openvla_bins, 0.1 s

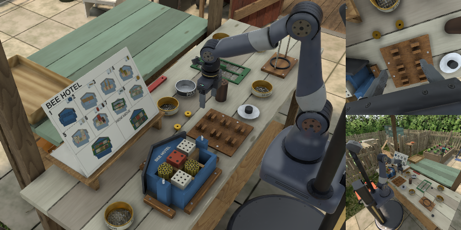R 140 -63 1527, 0 74 67, 57 -55 61, 76. Base. Camera 1139, 0 -74 -67

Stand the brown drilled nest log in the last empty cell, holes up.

135 116 141 128 128 128 177 128 128 128
